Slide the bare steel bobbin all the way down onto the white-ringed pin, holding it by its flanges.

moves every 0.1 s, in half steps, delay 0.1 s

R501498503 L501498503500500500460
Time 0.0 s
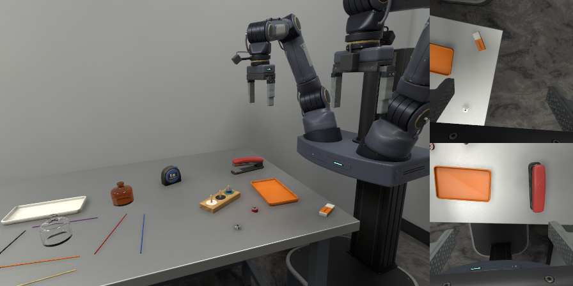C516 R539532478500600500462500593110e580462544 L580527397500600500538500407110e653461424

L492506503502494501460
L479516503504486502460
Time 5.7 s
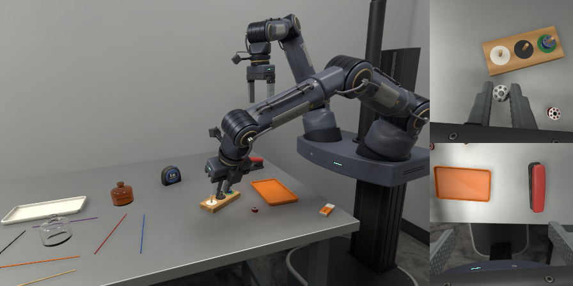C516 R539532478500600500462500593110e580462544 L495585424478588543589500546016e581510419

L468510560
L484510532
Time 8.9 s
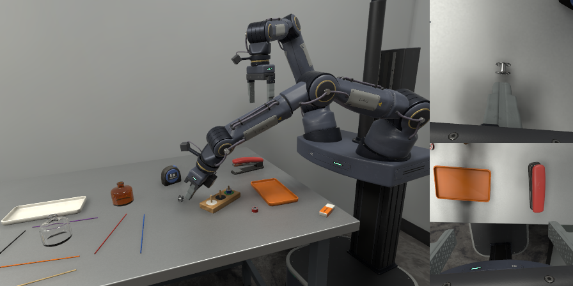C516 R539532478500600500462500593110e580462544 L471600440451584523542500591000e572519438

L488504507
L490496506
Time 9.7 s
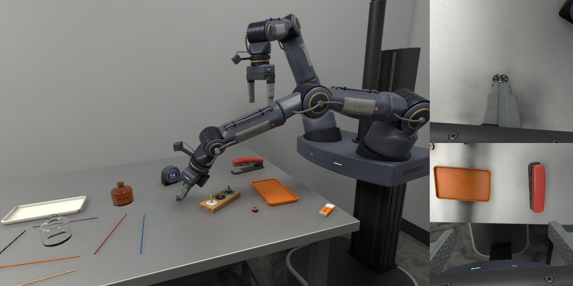C516 R539532478500600500462500593110e580462544 L466599443451584523542500591000e570526440

L484472510505500509540
L479468510505500512540
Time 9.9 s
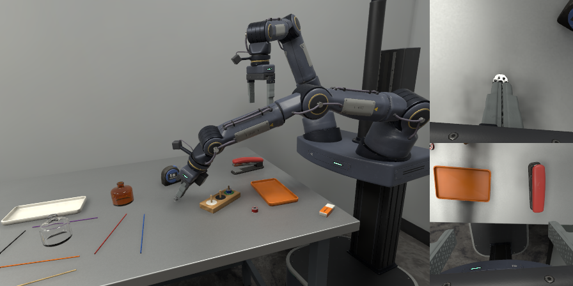C516 R539532478500600500462500593110e580462544 L464596444448582525542500591022e570526440

L479472510505500512529
L488484507
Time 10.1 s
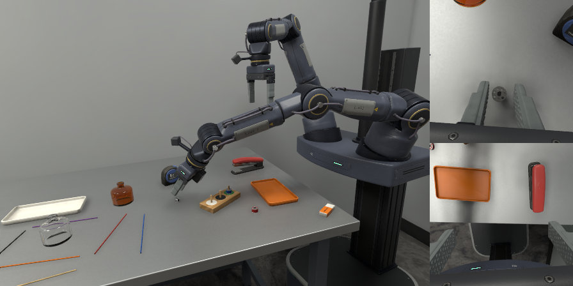C516 R539532478500600500462500593110e580462544 L462594444445580526542500591043e570527440

hold
hold
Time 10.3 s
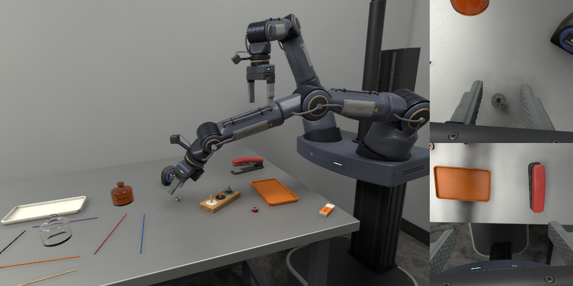C516 R539532478500600500462500593110e580462544 L461593445445579526542500591044e569527440

hold
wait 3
L504498500
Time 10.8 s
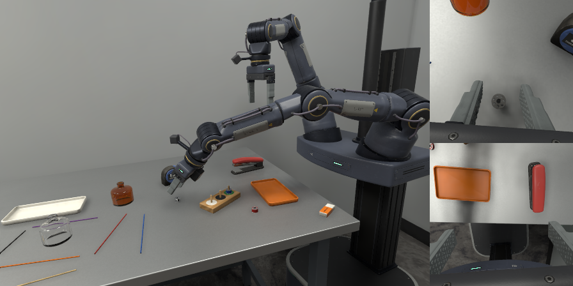C516 R539532478500600500462500593110e580462544 L461593445444579526542500591044e569527440

hold
hold
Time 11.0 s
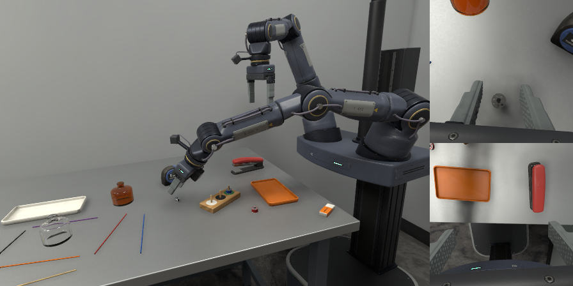C516 R539532478500600500462500593110e580462544 L461593445444579526542500591044e569527440

hold
L505510498
L508522497499500502500
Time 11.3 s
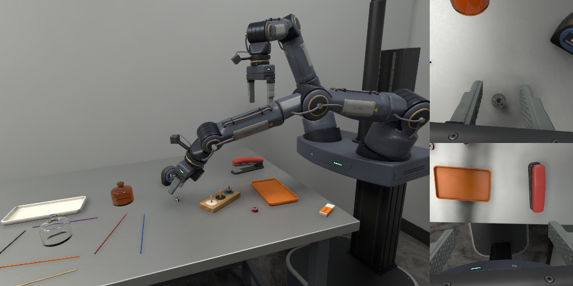C516 R539532478500600500462500593110e580462544 L461593445444579526542500591044e569527440

L508530497
L505528498
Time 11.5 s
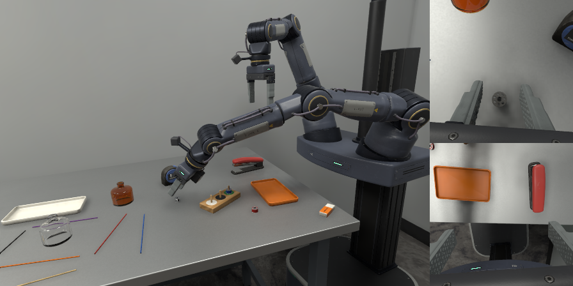C516 R539532478500600500462500593110e580462544 L462596444444579526542500591044e570527439

L504524500
L503518499
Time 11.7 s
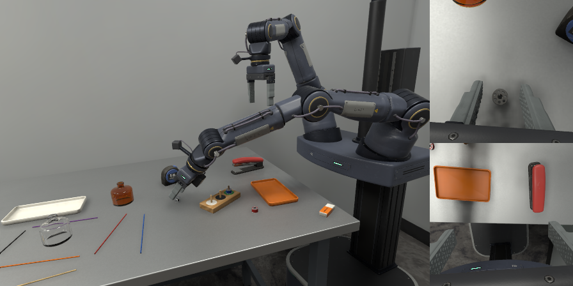C516 R539532478500600500462500593110e580462544 L462599444444579526542500591044e569529439

L503508499
hold
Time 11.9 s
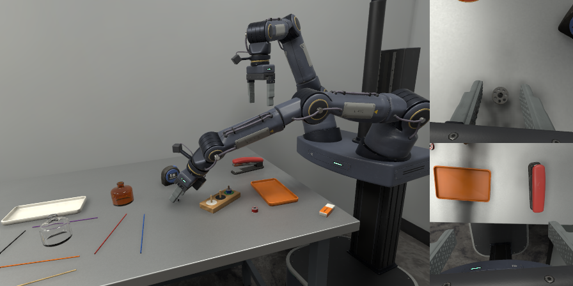C516 R539532478500600500462500593110e580462544 L462601444444579526542500591044e569530439

hold
L502496501500500500470
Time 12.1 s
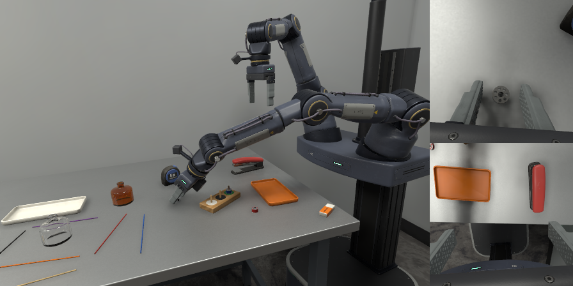C516 R539532478500600500462500593110e580462544 L462601444444579526542500591044e569530439

hold
L504498502
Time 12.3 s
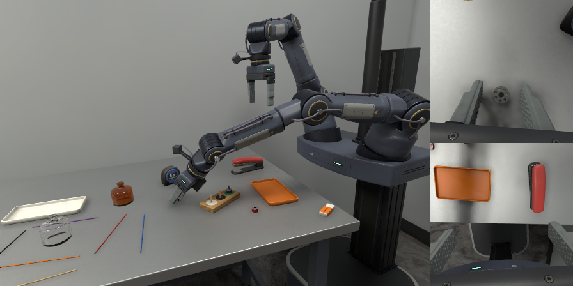C516 R539532478500600500462500593110e580462544 L462601444444579526542500591044e569531439

hold
hold
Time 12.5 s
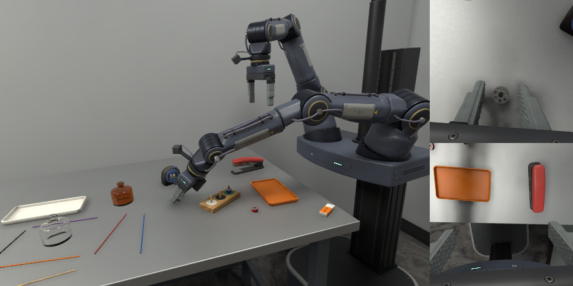C516 R539532478500600500462500593110e580462544 L462601444444579526542500591024e569530439

hold
L503498499
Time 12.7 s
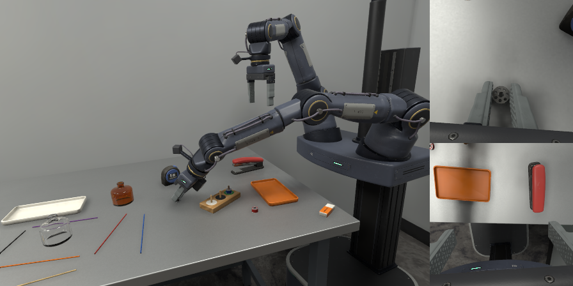C516 R539532478500600500462500593110e580462544 L462601444444579526542500591020e569530439

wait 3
L504480500
L507460499
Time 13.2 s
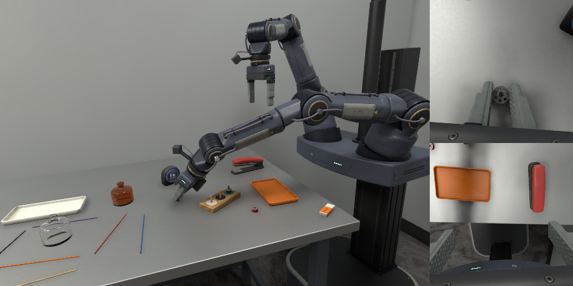C516 R539532478500600500462500593110e580462544 L462600444444579526542500591020e569529439

L516434495
L534424486
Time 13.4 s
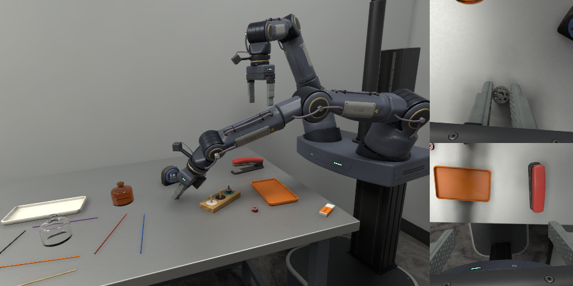C516 R539532478500600500462500593110e580462544 L463596444444579526542500591020e570523439

L559432471
L582454460
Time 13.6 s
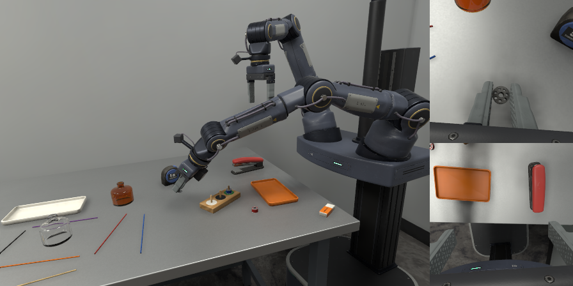C516 R539532478500600500462500593110e580462544 L466588442444579526542501591020e574512436

L596478454
L593496457
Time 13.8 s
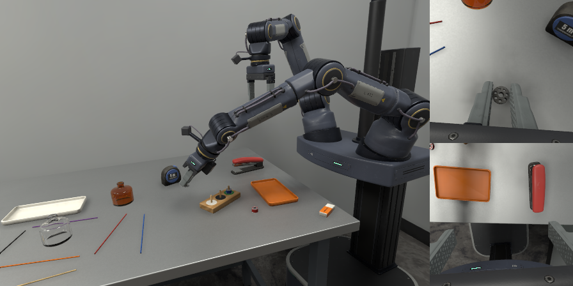C516 R539532478500600500462500593110e580462544 L475584437443578525542501591020e580502431

L580508464
L558514473
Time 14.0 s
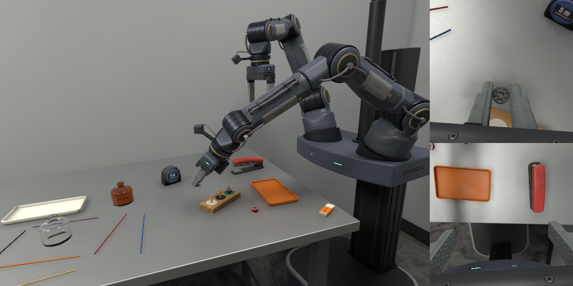C516 R539532478500600500462500593110e580462544 L485585433444578526542501591020e585497426

L534516486
L517514493
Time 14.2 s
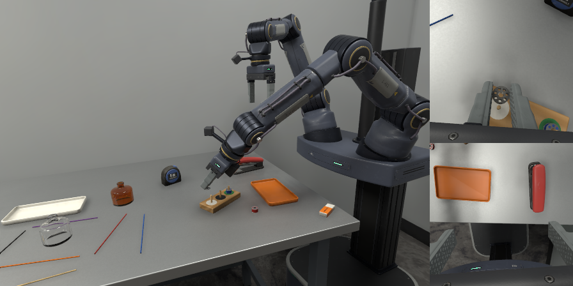C516 R539532478500600500462500593110e580462544 L490586430444579526542500591020e587496423

L506508501
hold
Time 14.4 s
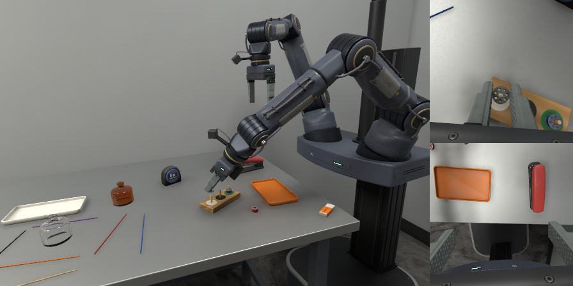C516 R539532478500600500462500593110e580462544 L491588430444579526542500591020e587496422

hold
hold
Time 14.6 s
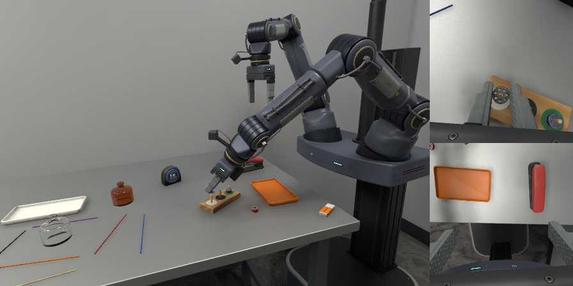C516 R539532478500600500462500593110e580462544 L491588430444579526542500591020e587496422

hold
hold
L500498500
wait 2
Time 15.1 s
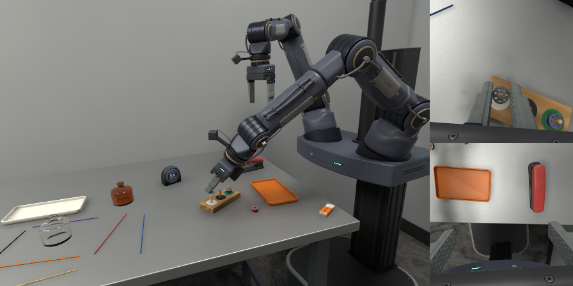C516 R539532478500600500462500593110e580462544 L490588430444579526542500591020e587496422

hold
L501504503
L501512503
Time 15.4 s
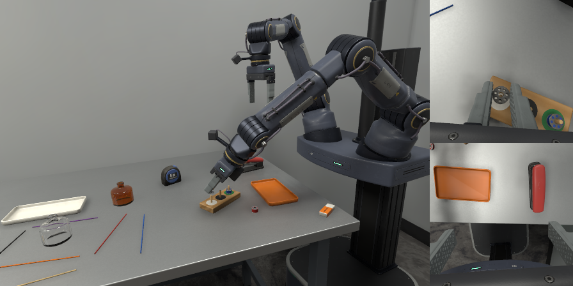C516 R539532478500600500462500593110e580462544 L490588430444579526542500591020e587496422

L501514503
L502510501
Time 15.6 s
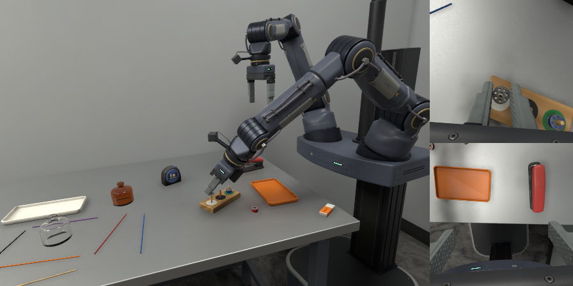C516 R539532478500600500462500593110e580462544 L490590430444579526542500591020e586497422

L502508501
L502510501
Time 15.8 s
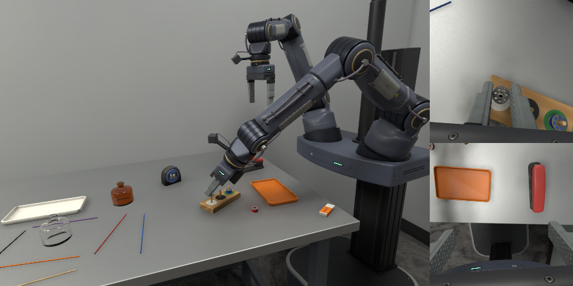C516 R539532478500600500462500593110e580462544 L490591430444579526542500591020e586498422

L502516501
L502518501
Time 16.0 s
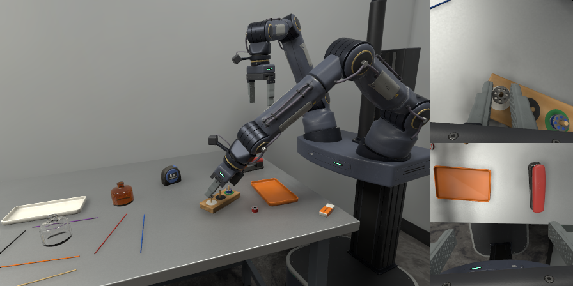C516 R539532478500600500462500593110e580462544 L490593430444579526542500591020e586499422

L502518501
L502516501
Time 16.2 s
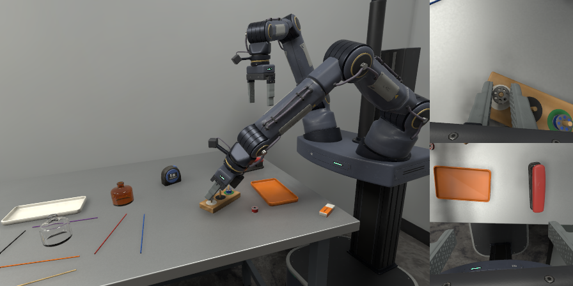C516 R539532478500600500462500593110e580462544 L490595430444579526542500591020e585500421

L502514501
L502508501
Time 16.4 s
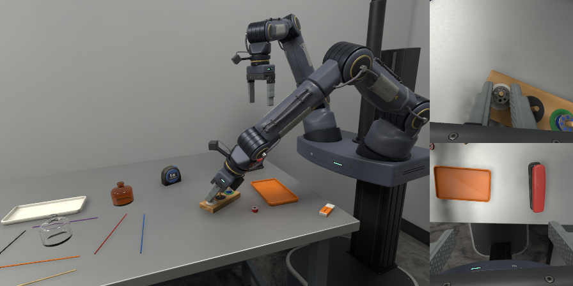C516 R539532478500600500462500593110e580462544 L490596430444579526542500591020e585501421

hold
L502500501
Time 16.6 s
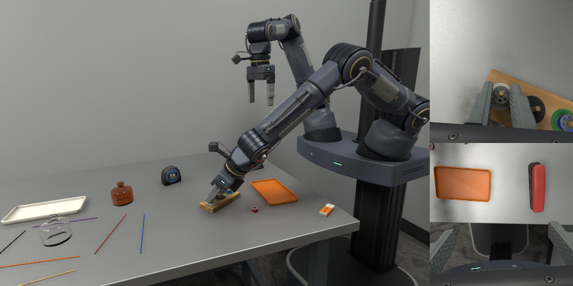C516 R539532478500600500462500593110e580462544 L490597430444579526542500591020e585502421

hold
hold
L502500501500500500512
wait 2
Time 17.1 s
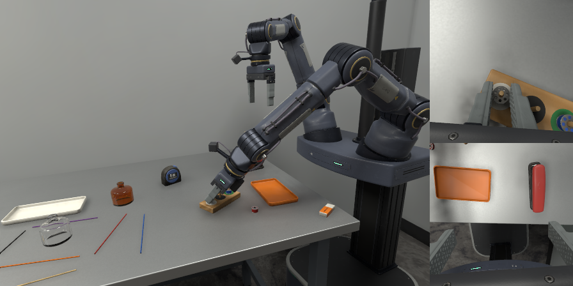C516 R539532478500600500462500593110e580462544 L490597430444579526542500591028e585502421

hold
L502492501
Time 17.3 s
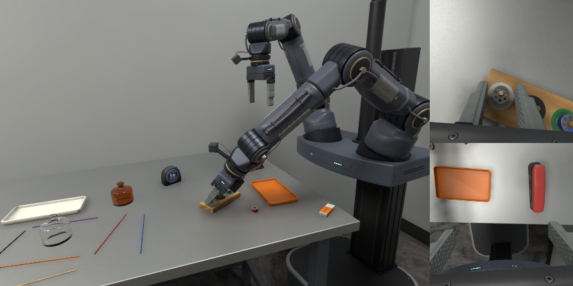C516 R539532478500600500462500593110e580462544 L490597430444579526542500591032e584502421

L502480501
L502462501
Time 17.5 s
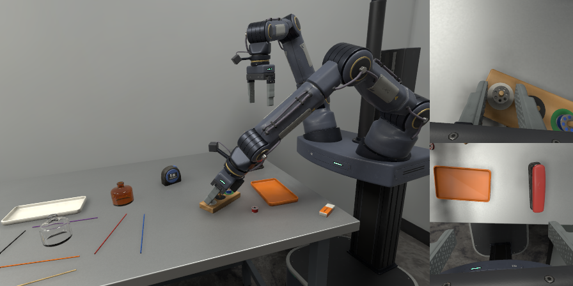C516 R539532478500600500462500593110e580462544 L490595430444579526542500591032e585501421

L503448499
L511436496
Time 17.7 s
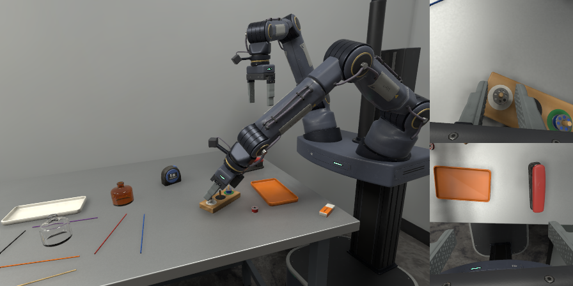C516 R539532478500600500462500593110e580462544 L490591430444579526542500591032e586498422

L521428493
L530430488
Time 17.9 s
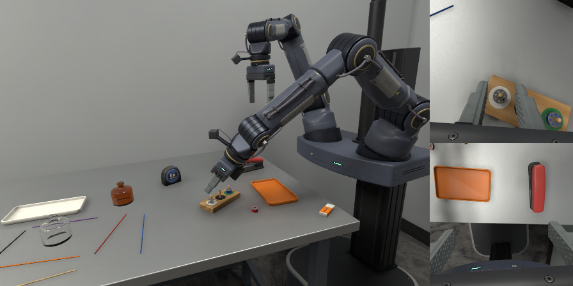C516 R539532478500600500462500593110e580462544 L492583429444579526542500591032e589492423

L533440487
L531454486
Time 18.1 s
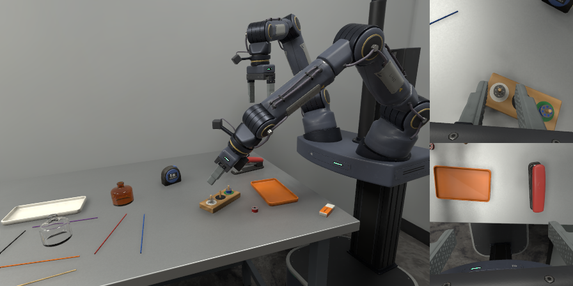C516 R539532478500600500462500593110e580462544 L496577428444579526542500591032e593488423

L525468490
L516482495
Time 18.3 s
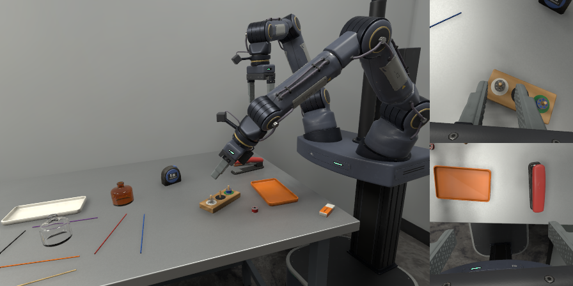C516 R539532478500600500462500593110e580462544 L498574427444579526542500591032e596485422

L507490499
hold
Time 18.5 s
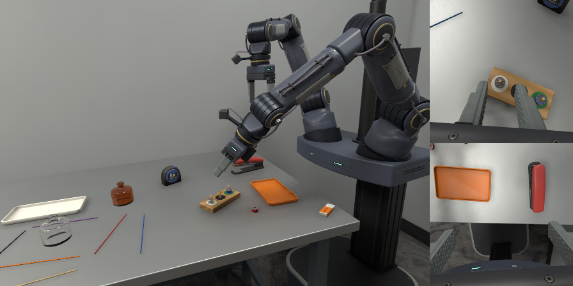C516 R539532478500600500462500593110e580462544 L499573426444579526542500591032e597484422

hold
hold
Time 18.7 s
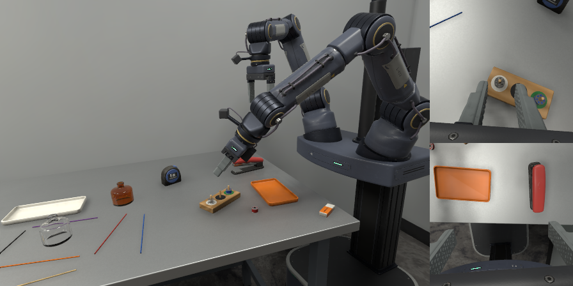C516 R539532478500600500462500593110e580462544 L499573426444579526542500591032e597484422

hold
hold
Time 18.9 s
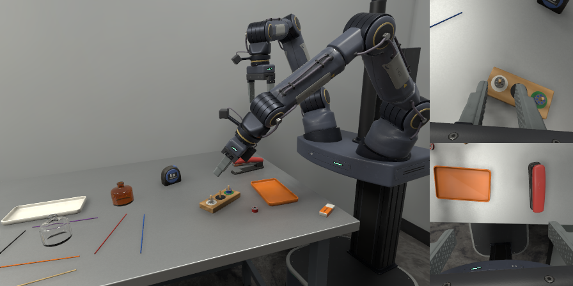C516 R539532478500600500462500593110e580462544 L499573426444579526542500591032e597484422

hold
hold
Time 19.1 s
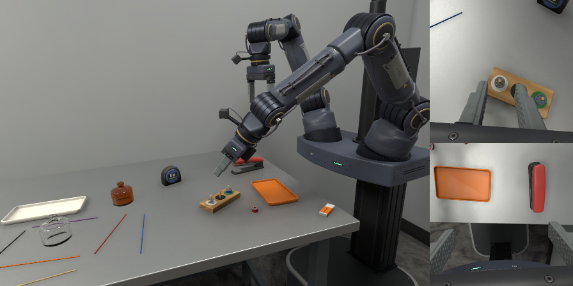C516 R539532478500600500462500593110e580462544 L499573426444579526542500591032e597484422

hold
hold
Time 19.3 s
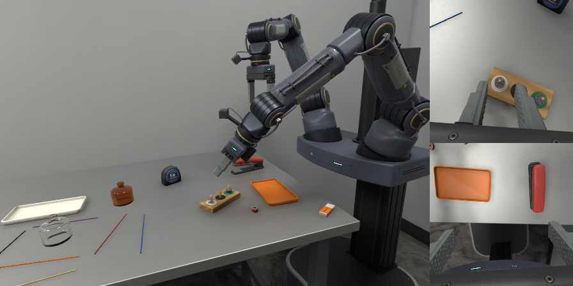C516 R539532478500600500462500593110e580462544 L499573426444579526542500591032e597484422

done
